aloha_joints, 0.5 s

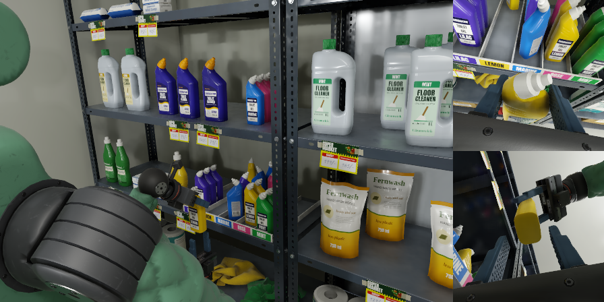R joints 34 14 -65 66 38 106 28, 726 -5 -1, 0 0 100, -97 26 0, 55. L joints 19 0 -25 124 0 -88 10, 736 -10 132, 77 -25 -59, -31 -95 0, 55. Torso joints 693. Base. Camera -236 -583 642, 86 41 -29, 41 -91 -6
[0.337, -0.004, -0.437, 2.171, -0.006, -1.541, 0.166, 0.50, 0.600, 0.237, -1.135, 1.152, 0.659, 1.853, 0.480, 0.50, 0.693, 0.000, 0.000, 0.000]

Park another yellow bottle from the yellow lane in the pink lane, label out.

[0.374, -0.033, -0.452, 2.113, -0.024, -1.518, 0.175, 0.41, 0.600, 0.238, -1.134, 1.151, 0.660, 1.854, 0.482, 0.50, 0.694, 0.000, 0.000, 0.000]
